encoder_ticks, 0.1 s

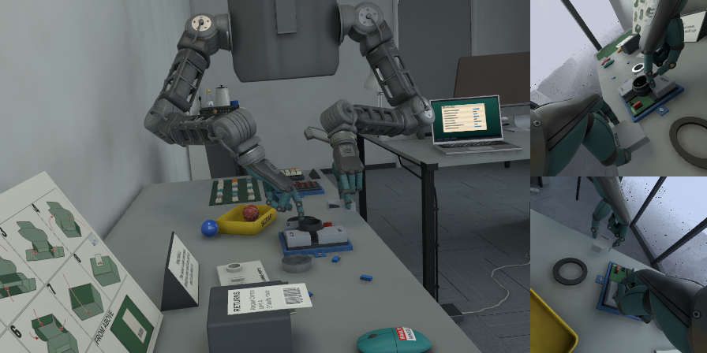R joints 35 24 -45 82 57 -73 -41, 532 -103 58, -5 -17 -98, 26 95 -18, 0, tips 33 78 94, 29 110 121, 5 40 64, -10 38 59. L joints 14 25 -48 112 -3 -78 54, 461 79 61, 1 0 -100, -100 -1 -1, 29, tips 15 -17 125, 15 -76 125, 6 -45 63, -10 -43 56. Torso joints 434. Base. Camera 1639 -156 391, -98 4 -21, 5 100 -8
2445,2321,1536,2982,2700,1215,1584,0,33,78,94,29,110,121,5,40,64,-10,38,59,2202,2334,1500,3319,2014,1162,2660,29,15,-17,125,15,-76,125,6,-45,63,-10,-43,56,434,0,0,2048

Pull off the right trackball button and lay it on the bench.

2452,2308,1511,2963,2658,1208,1614,0,33,78,95,22,116,119,5,40,64,-10,38,58,2174,2343,1492,3301,1990,1199,2676,14,17,-35,121,17,-60,122,6,-45,63,-10,-43,56,433,0,0,2048
